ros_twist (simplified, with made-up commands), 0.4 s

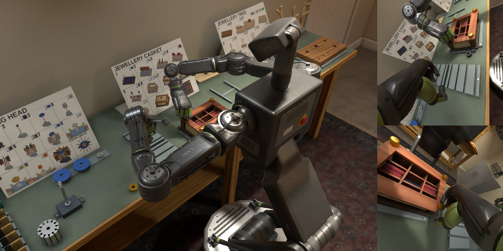R 429 90 80, 1 7 -100, -98 20 1, 9, tips 17 30 106, 18 64 108, 6 43 74, -10 40 66, -22 39 60. L 353 324 159, 0 -1 -100, -64 77 -1, 16, tips 17 -25 107, 18 -69 107, 6 -43 74, -10 -41 66, -21 -39 60. Base. Camera -510 877 1125, 56 -49 -67, -66 -75 -1

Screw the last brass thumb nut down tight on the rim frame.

right_twist: {linear: {x: 0.005, y: 0.001, z: 0.000}, angular: {x: -0.01, y: 0.10, z: -1.41}}
right_gripper: {position: 0.000}
right_thumb: {thumb_x: 0.002, thumb_y: 0.009, thumb_z: -0.006}
right_index: {index_x: 0.004, index_y: -0.014, index_z: -0.006}
right_middle: {middle_x: 0.000, middle_y: -0.001, middle_z: -0.007}
right_ring: {ring_x: 0.000, ring_y: -0.002, ring_z: -0.006}
right_little: {little_x: 0.002, little_y: 0.000, little_z: -0.008}
left_twist: {linear: {x: 0.000, y: 0.000, z: 0.000}, angular: {x: 0.00, y: 0.00, z: 0.00}}
left_gripper: {position: 0.016}
left_thumb: {thumb_x: 0.000, thumb_y: 0.000, thumb_z: 0.000}
left_index: {index_x: 0.000, index_y: 0.000, index_z: 0.000}
left_middle: {middle_x: 0.000, middle_y: 0.000, middle_z: 0.000}
left_ring: {ring_x: 0.000, ring_y: 0.000, ring_z: 0.000}
left_little: {little_x: 0.000, little_y: 0.000, little_z: 0.000}
cmd_vel: {linear: {x: 0.000, y: 0.000}, angular: {z: 0.000}}
